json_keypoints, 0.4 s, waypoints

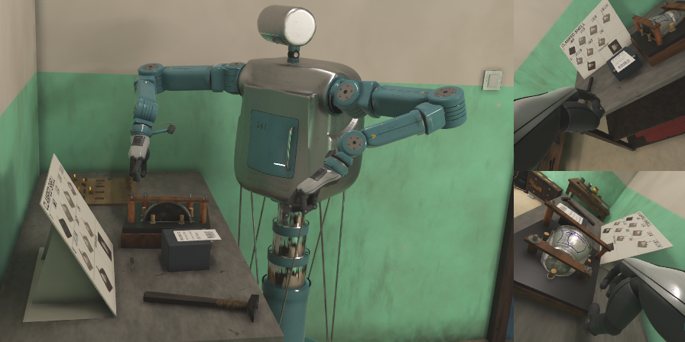R 472 -222 968, -2 1 -100, 82 57 -1, 19, tips 17 23 107, 17 71 108, 6 43 74. L 379 359 988, 0 0 -100, -95 30 0, 0, tips 33 -78 95, 29 -110 121, 5 -40 64. Base. Camera 1661 1331 1535, -72 -65 -26, -68 73 6
{"right": {"points": [474.0, -222.5, 1088.3, 456.2, -232.7, 968.5, 488.0, -210.8, 968.2], "thumb": [16.8, 23.3, 106.9], "index": [16.9, 70.6, 107.9], "middle": [6.4, 43.2, 73.8]}, "left": {"points": [379.0, 359.4, 1108.0, 369.7, 362.2, 988.0, 388.7, 356.2, 988.1], "thumb": [32.7, -78.1, 94.7], "index": [29.1, -110.2, 120.9], "middle": [5.2, -39.9, 64.3]}, "base": [0.0, 0.0, 0.000]}

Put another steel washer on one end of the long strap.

{"right": {"points": [530.0, -375.9, 1065.6, 509.8, -377.6, 945.7, 548.8, -373.3, 945.5], "thumb": [16.8, 23.5, 107.3], "index": [16.9, 69.8, 107.8], "middle": [6.4, 43.6, 73.4]}, "left": {"points": [379.1, 359.3, 1107.9, 369.8, 362.1, 987.9, 388.8, 356.1, 988.0], "thumb": [32.7, -78.1, 94.6], "index": [29.1, -110.0, 121.0], "middle": [5.2, -39.9, 64.2]}}
